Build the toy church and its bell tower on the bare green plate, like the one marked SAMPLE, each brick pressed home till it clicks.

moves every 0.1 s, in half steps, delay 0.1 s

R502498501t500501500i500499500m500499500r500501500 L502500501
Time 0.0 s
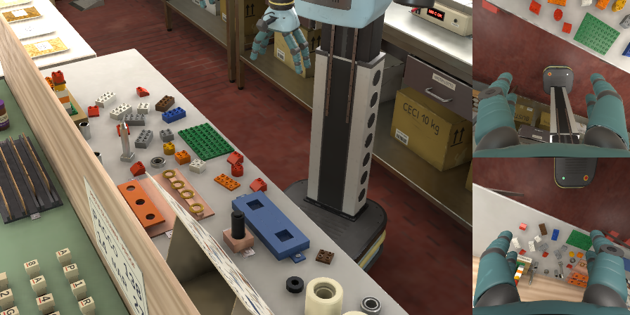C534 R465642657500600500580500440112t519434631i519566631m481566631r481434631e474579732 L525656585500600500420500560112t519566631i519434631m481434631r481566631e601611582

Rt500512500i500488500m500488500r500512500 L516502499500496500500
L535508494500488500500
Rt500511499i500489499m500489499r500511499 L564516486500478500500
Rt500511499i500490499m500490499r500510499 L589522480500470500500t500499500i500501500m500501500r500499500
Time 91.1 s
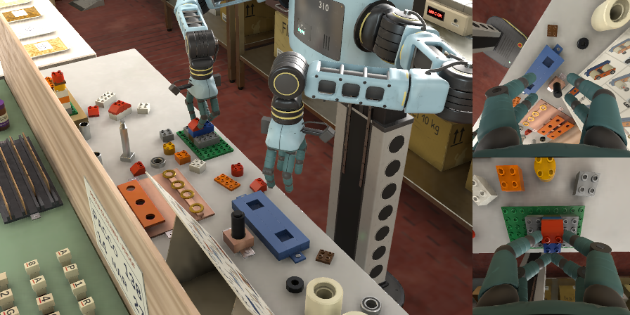C534 R475706599499600500450499587025t519482630i519522631m481505626r481495626e465649675 L522674491500600500464500407044t519530631i519470631m481470631r481530631e598625484

R500502503t500499500i500501500m500501500r500499500
R500500503t500497500i500503500m500503500r500497500
R502496504t500495500i500504500m500504500r500496500
R502490504t500492500i500507500m500514503r500486503
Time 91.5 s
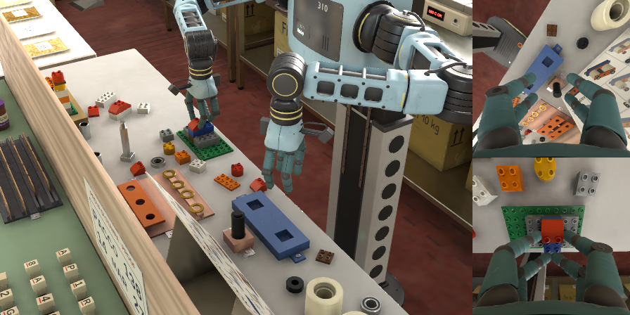C534 R475706599500600501450499587031t519479630i519525631m481508626r481492626e465649675 L522674490500600500464500407044t519530631i519470631m481470631r481530631e598625484

R498472499t500492500i500505500m500516504r500484504
R487456490t500505501i500493500m500504504r500496504
R463454466t500511501i500488500m500500503r500500503
R439462442500502500500t500511500i500488500m500498501r500502501
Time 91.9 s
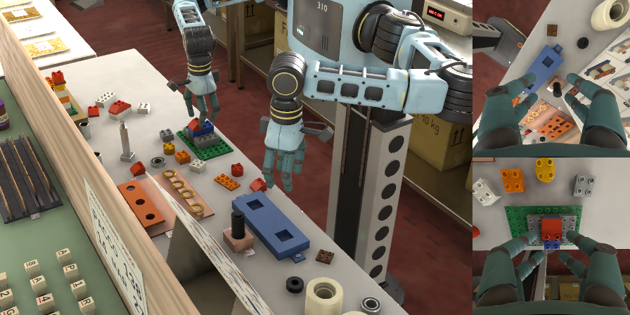C534 R473701598500600501450499587034t519476631i519526631m481519630r481481630e464647672 L522674491500600500464500407044t519530631i519470631m481470631r481530631e598625484

R421474426i500494500m500496501r500504501
R414486418500504500500t500504500i500495500m500497500r500503500
R413494417t500506498i500492497m500491497r500509497
R411500416t500502500i500497500m500499500r500501500
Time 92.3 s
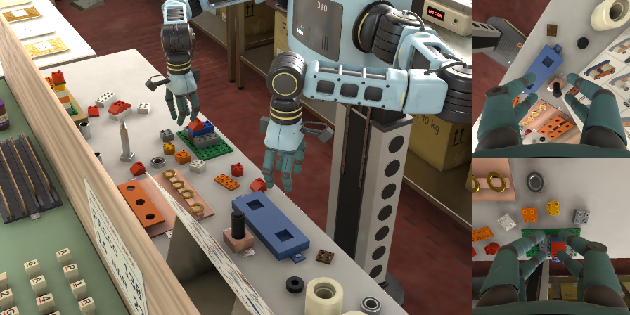C534 R459697584501600502452499588016t519485631i519516631m481515631r481485631e461646658 L522674490500600500464500407044t519530631i519470631m481470631r481530631e598625484

R411508418498502503500
R415518421
R428536433498502503500
R444552449498502503500
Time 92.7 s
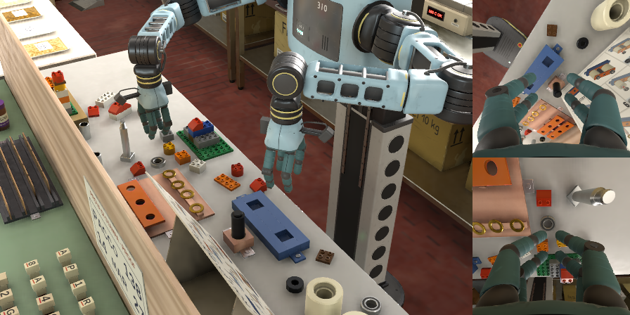C534 R445698571502600502453499588012t519486631i519514631m481514631r481486631e461645644 L522674490500600500464500407044t519530631i519470631m481470631r481530631e598625484

R465556470
R484548488
R496530499
hold
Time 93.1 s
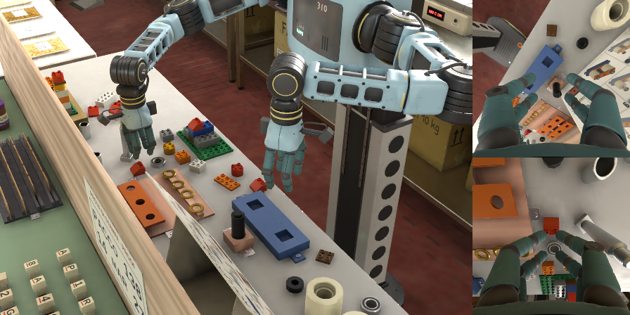C534 R437708563501600501454499589012t519486631i519514631m481514631r481486631e465648634 L522674490500600500464500407044t519530631i519470631m481470631r481530631e598625484

hold
R500500503499502502500
hold
hold
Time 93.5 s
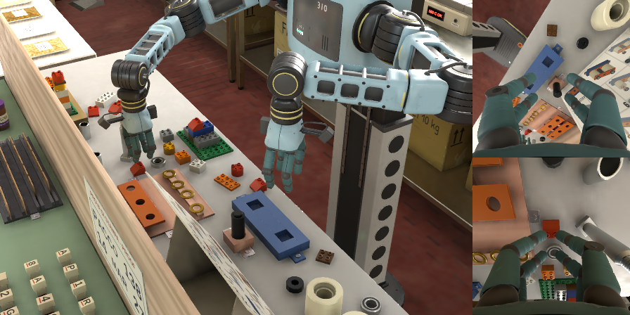C534 R437709563500600501454499589012t519486631i519514631m481514631r481486631e465648634 L522674490500600500464500407044t519530631i519470631m481470631r481530631e598625484

R502476504
R500450503
R499426502
R497418500
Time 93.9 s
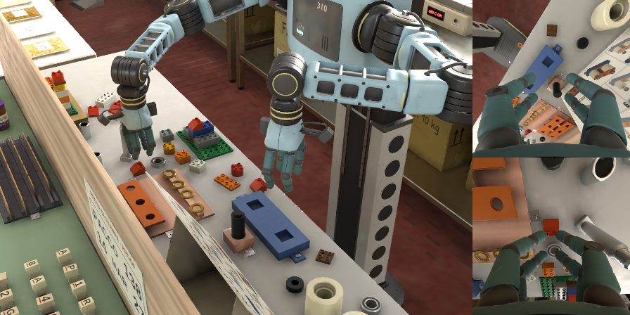C534 R437705563500600501454499589012t519486631i519514631m481514631r481486631e464646635 L522674490500600500464500407044t519530631i519470631m481470631r481530631e598625484

R491430498
R488450496
R490474497
hold
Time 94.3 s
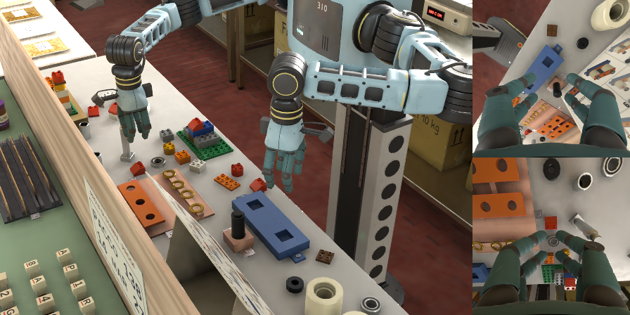C534 R435692562500600501454500589012t519486631i519514631m481514631r481486631e463640633 L522674490500600500464500407044t519530631i519470631m481470631r481530631e598625484

hold
hold
hold
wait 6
R509518507500498500500
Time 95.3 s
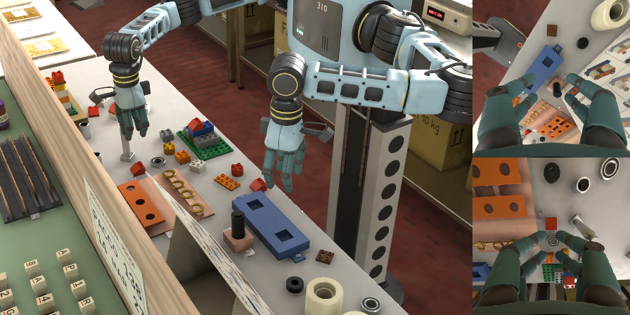C534 R434692562500600501454499589012t519486631i519514631m481514631r481486631e463640633 L522674490500600500464500407044t519530631i519470631m481470631r481530631e598625484

R517538511
R517564511498498499500
R511578509497498500500
R504572505
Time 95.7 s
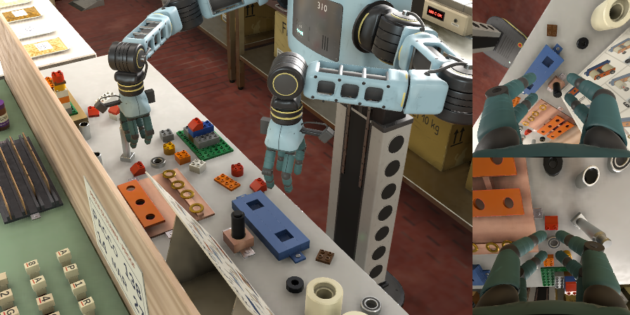C534 R437702563500600500453500588012t519486631i519514631m481514631r481486631e463645635 L522674490500600500464500407044t519530631i519470631m481470631r481530631e598625484

R502554504500498500500
R500528503500498500500
R500510503
hold
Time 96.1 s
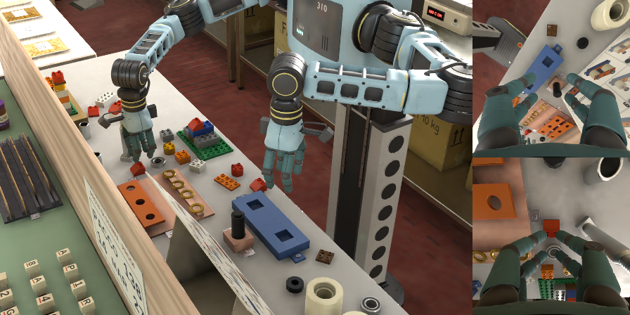C534 R437709563500600500452500588012t519486631i519514631m481514631r481486631e464648635 L522674490500600500464500407044t519530631i519470631m481470631r481530631e598625484

R502500504
hold
hold
R500502503
R502506504
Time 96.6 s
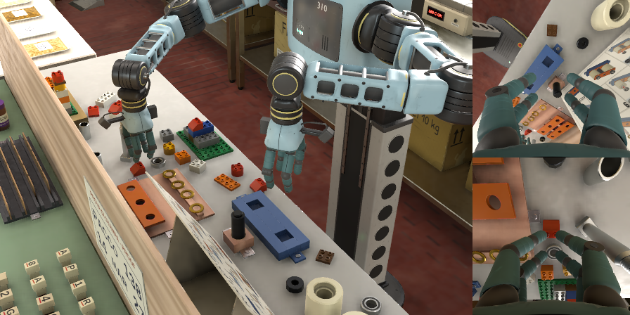C534 R437709563500600500452500588012t519486631i519514631m481514631r481486631e464648635 L522674490500600500464500407044t519530631i519470631m481470631r481530631e598625484

R502518504
R502526504
R500528503
R500522503
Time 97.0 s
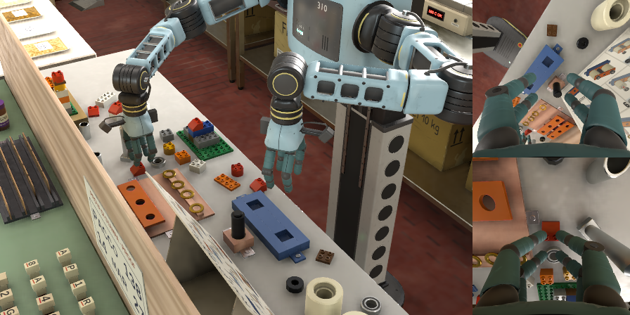C534 R437713563500600500452500588012t519486631i519514631m481514631r481486631e465649634 L522674490500600500464500407044t519530631i519470631m481470631r481530631e598625484

R502512501
R503506502
R508506506
R514506511t500499501
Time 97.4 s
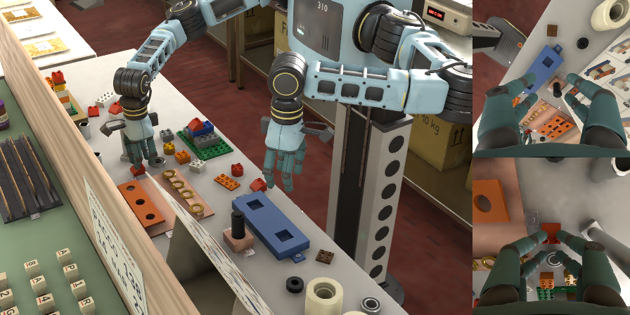C534 R437715563500600500452500588012t519487630i519515632m481514631r481486631e465650634 L522674490500600500464500407044t519530631i519470631m481470631r481530631e598625484

R519506515t500498501
R519504515t500497501
R516502512
R509498507t499497502
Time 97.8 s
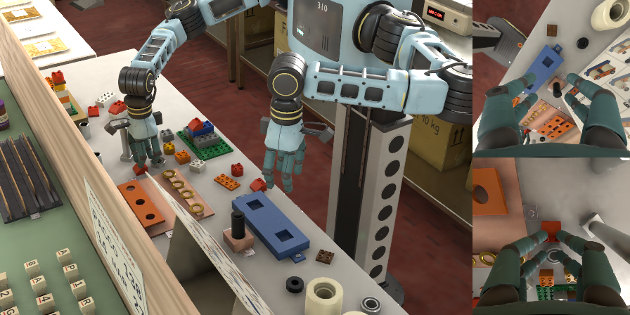C534 R439715565499600499452500588012t519487630i519515631m481514631r481486631e464650637 L522674490500600500464500407044t519530631i519470631m481470631r481530631e598625484

R504494505t499497502
R502490504
R502490504t500498501
Rt500500499
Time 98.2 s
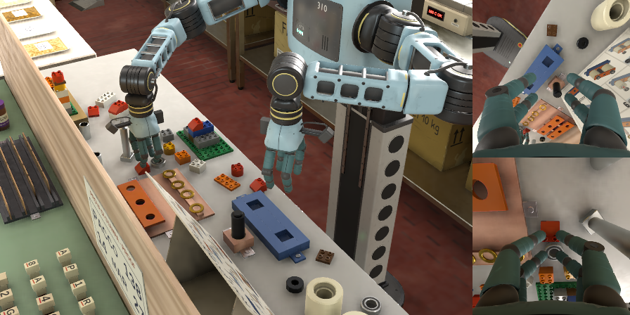C534 R440713565500600500452500588014t518484632i519515631m481514631r481486631e464650638 L522674490500600500464500407044t519530631i519470631m481470631r481530631e598625484

Rt500501499
R500498503
hold
hold
hold
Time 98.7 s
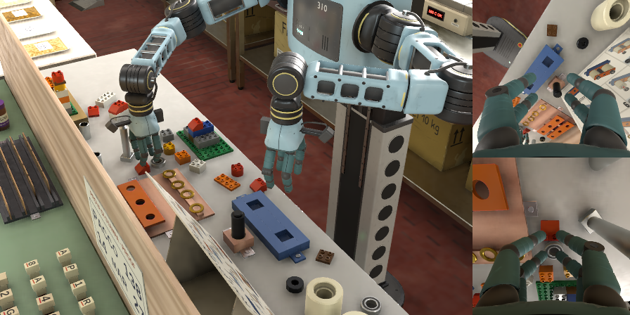C534 R440713565500600500452500588014t518485631i519515631m481514631r481486631e464650638 L522674490500600500464500407044t519530631i519470631m481470631r481530631e598625484

R500494503t500495500i500505500m500506500r500494500
R500474503500502497500t500488500i500513500m500513500r500487500
R502448501503502492500
R503414502507502485500
R506404502510502480500
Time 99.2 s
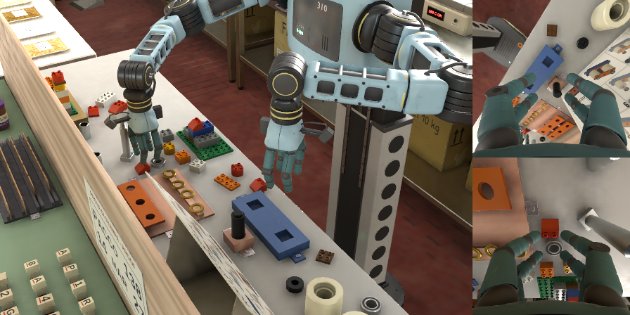C534 R440709565502600501453500588032t518475631i519524632m481524631r481476631e464648638 L522674490500600500464500407044t519530631i519470631m481470631r481530631e598625484

R506454502510502480500
R506522502510502480500
R505556504507500485500
R503554502505500491500
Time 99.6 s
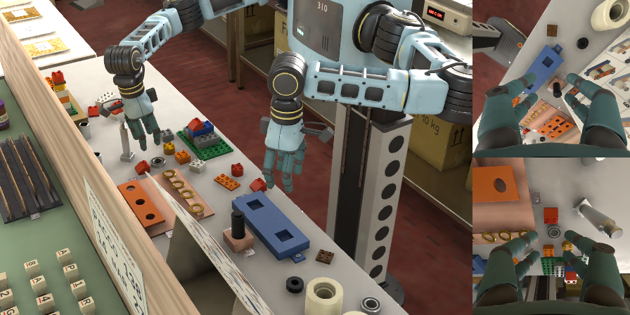C534 R441702565516598508454500589038t518473631i519527631m481527631r481473631e465645630 L522674490500600500464500407044t519530631i519470631m481470631r481530631e598625484

R500530503502500497500
hold
R502502504
hold
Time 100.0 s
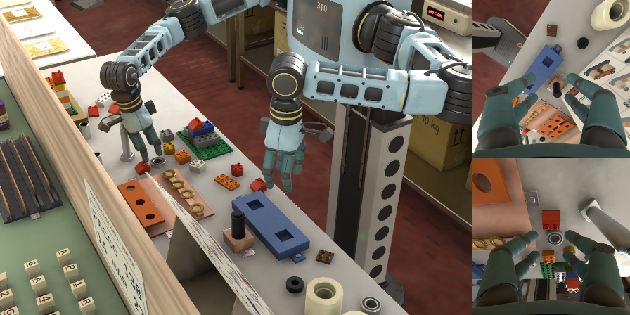C534 R441707565518598509454500589038t518473631i519527631m481527631r481473631e466646628 L522674490500600500464500407044t519530631i519470631m481470631r481530631e598625484

hold
R500512503
R502526504
R502534504501500498500
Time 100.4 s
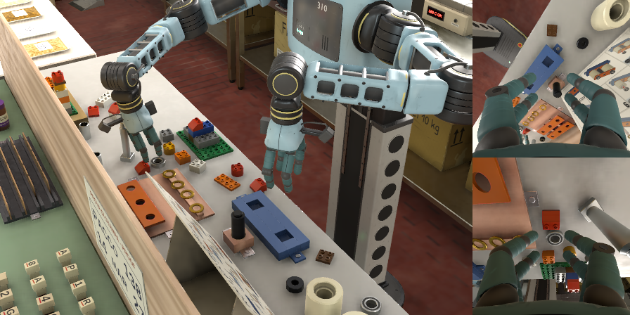C534 R441708565518598509454500589038t518473631i519527631m481527631r481473631e466647628 L522674490500600500464500407044t519530631i519470631m481470631r481530631e598625484

R500534503
R502528501
R503522502t500507500i500493500m500494500r500506500
R502514504t500513500i500487500m500488500r500512500
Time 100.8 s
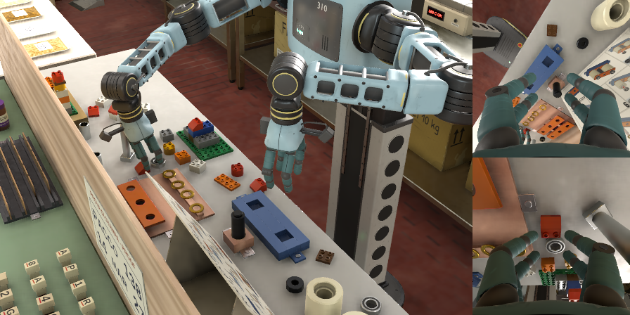C534 R441714565519598510454500589038t518473631i519527631m481527631r481473631e468649626 L522674490500600500464500407044t519530631i519470631m481470631r481530631e598625484

Rm500488500r500512500
Rt500507497i500488496m500488496r500511496
Rt500518491i500471486m500477488r500523488
Rt500526485i500460475m500469479r500531479
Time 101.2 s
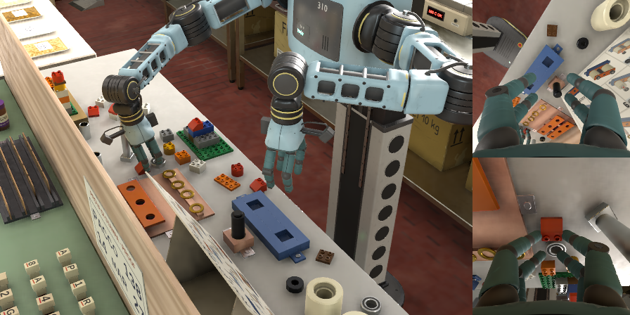C534 R441716565519598510454500589027t518479632i519522632m481513630r481487629e468650626 L522674490500600500464500407044t519530631i519470631m481470631r481530631e598625484

Ri500460476m500475483r500526483
R502496504t500527487i500460475
R503490502
R502472501499502502500
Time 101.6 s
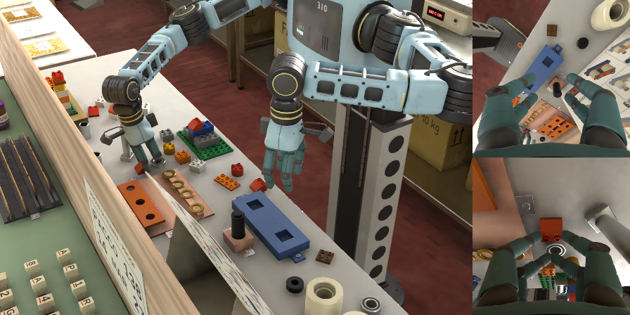C534 R441716565519598510454500589025t518480630i519521631m481505625r481495625e468650626 L522674490500600500464500407044t519530631i519470631m481470631r481530631e598625484

R502452501499508502500
R502428501500522500500
R503412502501536498500
R499396507498550499500
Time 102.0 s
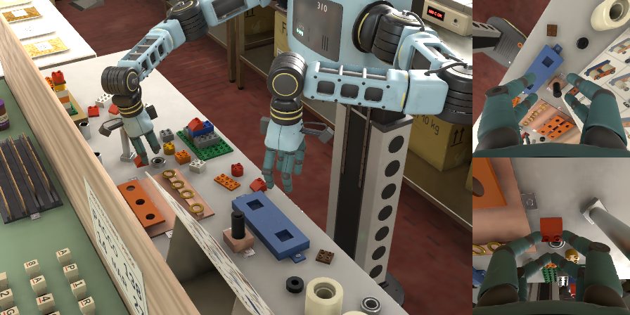C534 R441706565519598508462500592025t518480630i519521631m481505625r481495625e465645629 L522674490500600500464500407044t519530631i519470631m481470631r481530631e598625484

R494388518500560500500
R482394539500566500500
R469408562501566498500
R459436585500566497500e483492578
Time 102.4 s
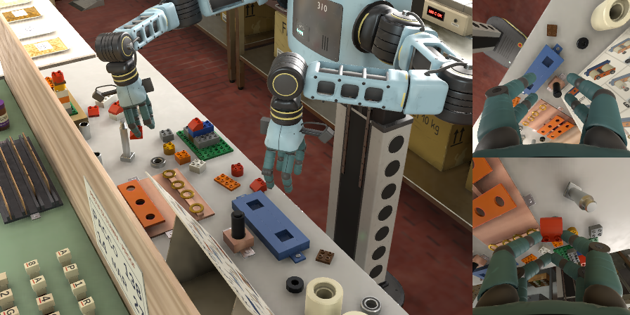C534 R440689567520598501493500600025t518480630i519521631m481505625r481495625e462641636 L522674490500600500464500407044t519530631i519470631m481470631r481530631e598625484

R451458599500566497500
R448480606501566498500
R445492609501566498500
R445500609500566500500
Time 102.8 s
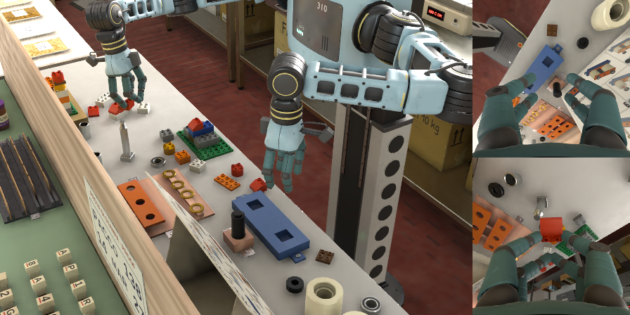C534 R430680586519598491540500592025t518480630i519521631m481505625r481495625e460640657 L522674490500600500464500407044t519530631i519470631m481470631r481530631e598625484

R444500611500566500500
R444500611500566500500t501526488i500459474
R442498610501564498500
R442500610501564498500
